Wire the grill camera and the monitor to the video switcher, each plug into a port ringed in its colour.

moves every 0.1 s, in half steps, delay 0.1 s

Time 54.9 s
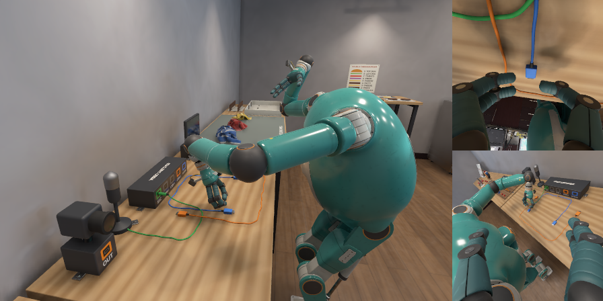C520 R567528536445549432443537573126t500425646i512574647m488574647e590565611 L496621436543589482519511598034t500526630i512475631m488475631e511557385

L503526501
L503522501
L502522499
L502518499
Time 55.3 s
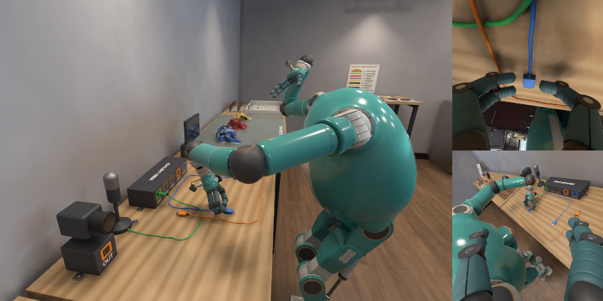C520 R567528536445549432443537573126t500425646i512574647m488574647e590565611 L497625437543589482518511598034t500526630i512475631m488475631e511559386

L503514501
L503510501
L502506499
hold
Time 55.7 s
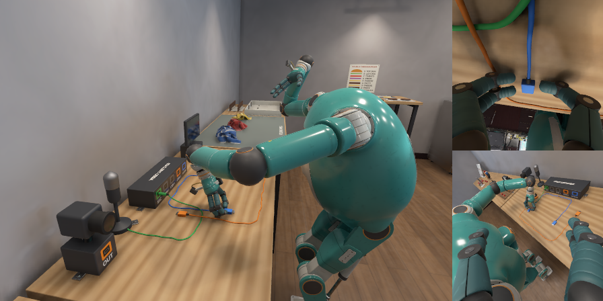C520 R567528536445549432443537573126t500425646i512574647m488574647e590565611 L497628437542589482518511598034t500526630i512475630m488475631e512560386

Lt500496500i500504501m500504500
Lt500495500m500505500
Lm500505500
Lt500497500i500505501m500505500
Lt500498500m500505500
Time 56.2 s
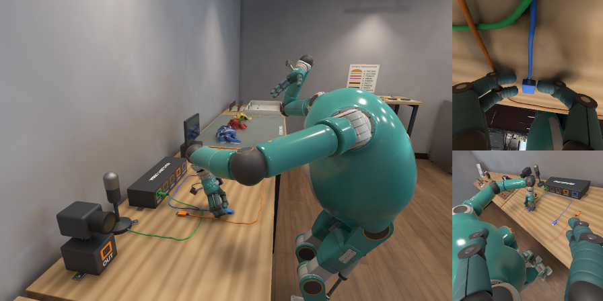C520 R567528536445549432443537573126t500425646i512574647m488574647e590565611 L497628436542589482518511598027t500522630i512476630m488479631e512560386

Lt500498500m500505500
Lt500497500i500504501m500505500
Lt500497500i500504501m500505500
Lt500497500i500504501m500505500
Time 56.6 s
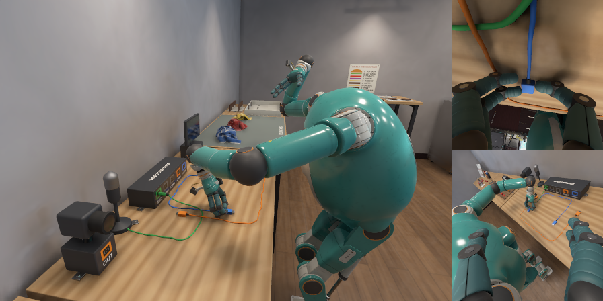C520 R567528536445549432443537573126t500425646i512574647m488574647e590565611 L497628436542589482518511598020t500519630i512479630m488485631e512560386

Lt500502500i500504501m500500499
Lt500502499i500504500m500500499
Li500505500
hold
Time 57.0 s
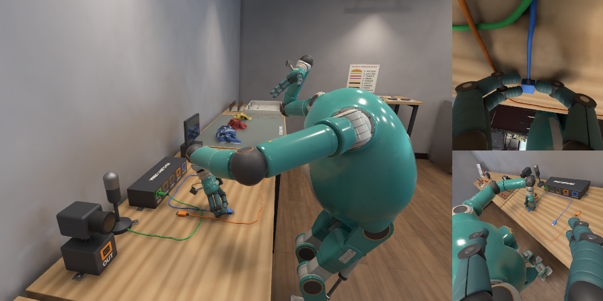C520 R567528536445549432443537573126t500425646i512574647m488574647e590565611 L497628436542589482518511598019t500520630i512482630m488485631e512560386

Li500504501
Li500504501
hold
Li500504501
hold
Li500504501
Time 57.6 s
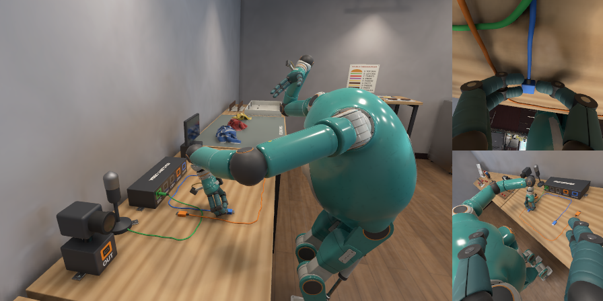C520 R567528536445549432443537573126t500425646i512574647m488574647e590565611 L497628436542589482518511598017t500520629i512487629m488485630e512560386

hold
Li500503501
Li500503501
Li500503502
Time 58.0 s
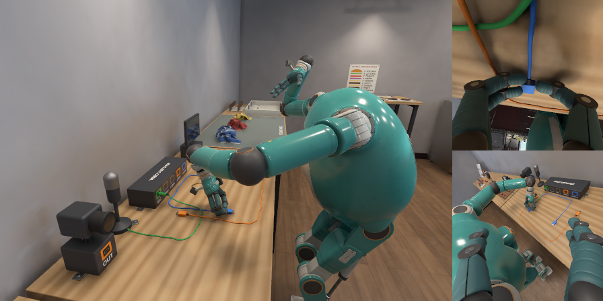C520 R567528536445549432443537573126t500425646i512574647m488574647e590565611 L497628436542589482518511598015t500520629i512491629m488485630e512560386

Li500503502
Li500500502
Lt500489495i500504498m500507497
Lt500480489i500511493m500514492
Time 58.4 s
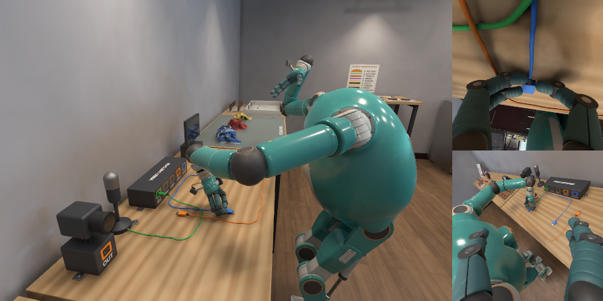C520 R567528536445549432443537573126t500425646i512574647m488574647e590565611 L497628436542589482518511598014t500520629i512492629m488486630e512560386

Lt500475484i500517489m500520488
hold
Lt500476483i500518489
Lt500476482m500522487
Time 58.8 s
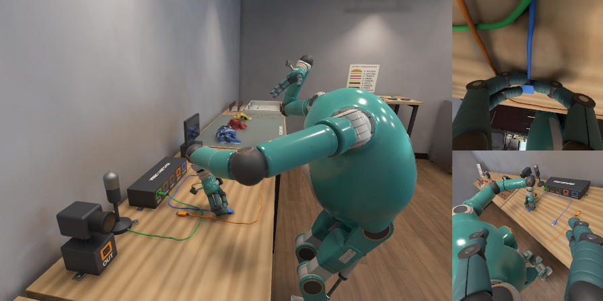C520 R567528536445549432443537573126t500425646i512574647m488574647e590565611 L497628436542589482518511598011t500517630i512492629m488485631e512560386

Lt500476482i500519488
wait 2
L502498506
L503490514
L502480529t500476483i500519488m500522487
L501476540500494500500t500479486i500517490m500519489
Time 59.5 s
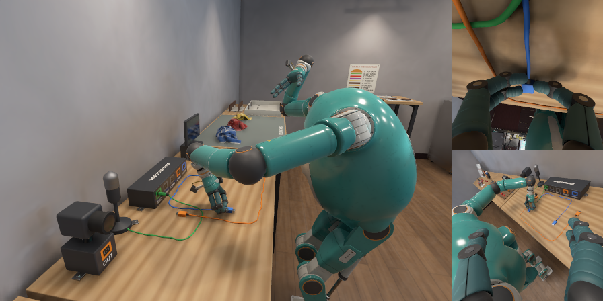C520 R567528536445549432443537573126t500425646i512574647m488574647e590565611 L497626439542589482518511598011t500517630i512492630m488485632e511560387

L502478544500478500500t500480487i500515491m500518490
L501484544500464500500i500516491
L499486545502454499500
L498488549502446499500
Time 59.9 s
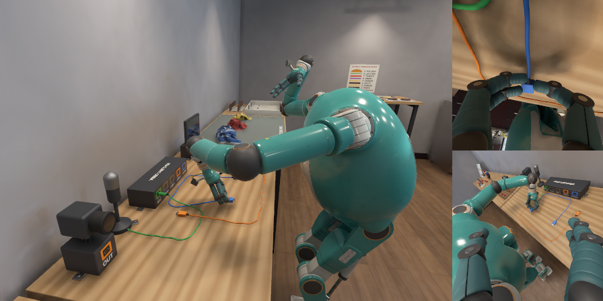C520 R567528536445549432443537573126t500425646i512574647m488574647e590565611 L498622449545589491499511599011t500517631i512492631m488485632e510559391

L500490549500444500500
L500490549499444498500
L497492546499444498500
L496494544500444500500
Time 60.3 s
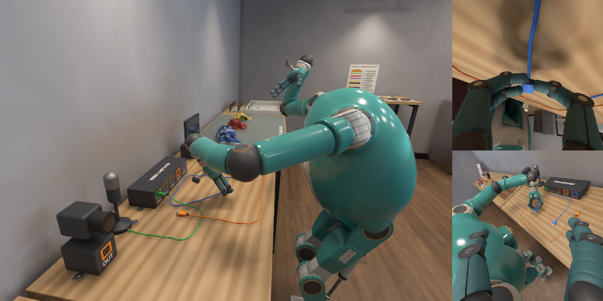C520 R567528536445549432443537573126t500425646i512574647m488574647e590565611 L497619460545589511458510590011t500517631i512492631m488486632e510560391

L496494544500444500500
L495496542500444500500
L495496542500442500500
L495496540500442500500
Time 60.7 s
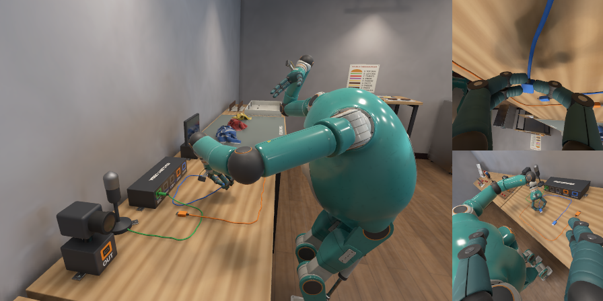C520 R567528536445549432443537573126t500425646i512574647m488574647e590565611 L496618470536589528424510564011t500517631i512492631m488486632e511561389

L492498539500444500500
L493498541500444500500
L493498541500444500500
L490498539500444500500e497490503
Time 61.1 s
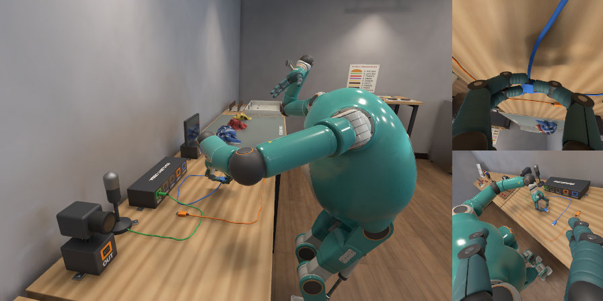C520 R567528536445549432443537573126t500425646i512574647m488574647e590565611 L495618480520589541404510526011t500517631i512492631m488486632e511561387

L490500537500442500500
L490500537500442500500
L488500538500444500500
L483500538500444500500
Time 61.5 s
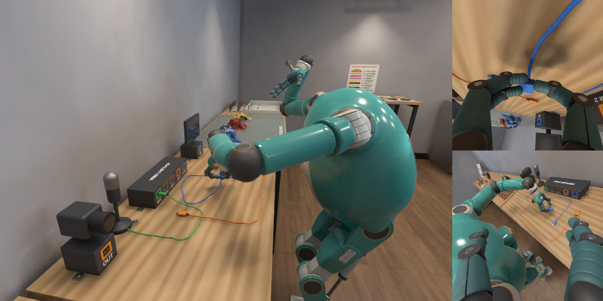C520 R567528536445549432443537573126t500425646i512574647m488574647e590565611 L492617488501589546402509484011t500517631i512492631m488486632e510559389

L483502536499442498500
L483502536499442498500
L479502537500442500500
L475504536500442500500
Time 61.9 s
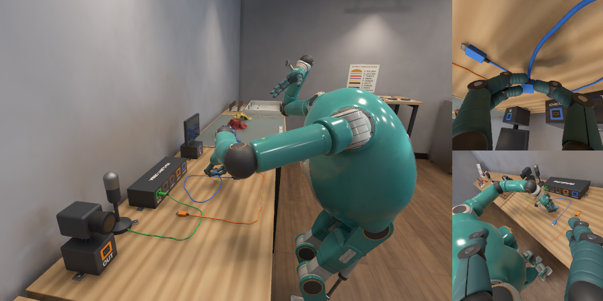C520 R567528536445549432443537573126t500425646i512574647m488574647e590565611 L487618496482589542418510444011t500517631i512492631m488486632e508561397

L472504535500442500500
L468504535500442500500
L459504535500444500500
L453506535500446500500t500479485i500517489m500519488
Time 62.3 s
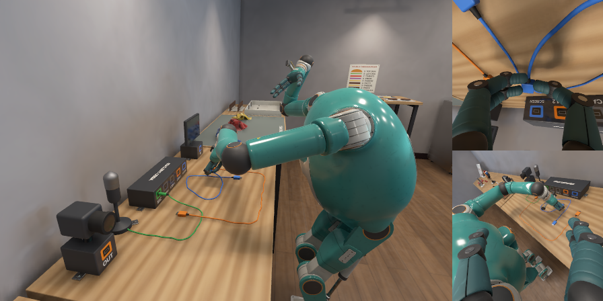C520 R567528536445549432443537573126t500425646i512574647m488574647e590565611 L480619504466589531449510414011t500517631i512492631m488486632e506564410

L447508531500458500500t500480486i500516490m500518489e500498568
L445506523500472500500t500479485m500519488
L453504516500486500500
L465506510
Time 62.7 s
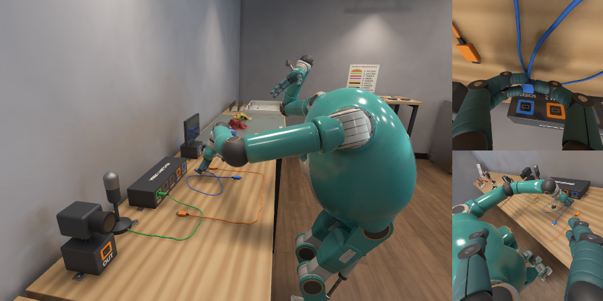C520 R567528536445549432443537573126t500425646i512574647m488574647e590565611 L468620510459589520475510404011t500517631i512492631m488486632e506565425

L480502505t500480486m500518489
hold
hold
hold
L491490503
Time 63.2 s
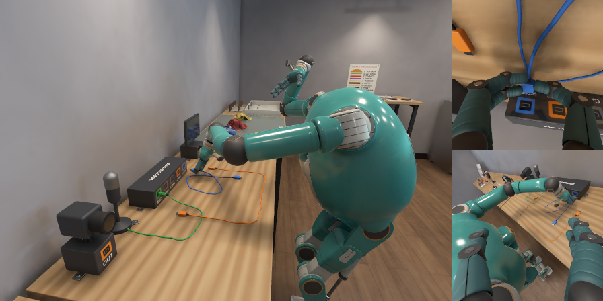C520 R567528536445549432443537573126t500425646i512574647m488574647e590565611 L464620511459589520475510404011t500517631i512492631m488486632e506565428

L482482508503500501500
L481482511
L481488507
L485492505
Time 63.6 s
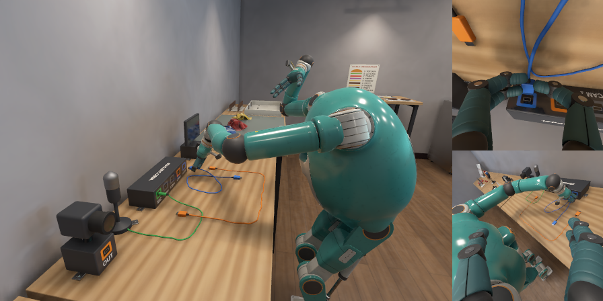C520 R567528536445549432443537573126t500425646i512574647m488574647e590565611 L461617512458588520475511404011t500517631i512492631m488486632e506563429

L487498505
L489500504
L488500502503500501500
L488500502
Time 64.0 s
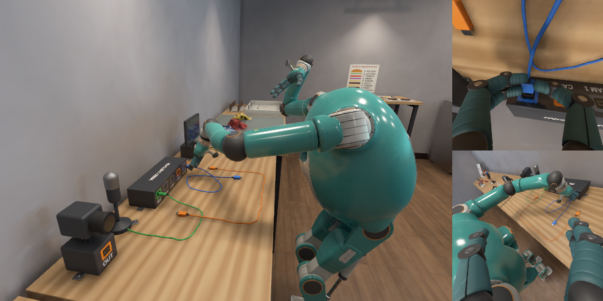C520 R567528536445549432443537573126t500425646i512574647m488574647e590565611 L458616514458588521475511404011t500517631i512492631m488486632e506563431

L487502500500500500500
L488500502
L486500503t500479485m500519488
L482500504t500477483i500518488m500521487
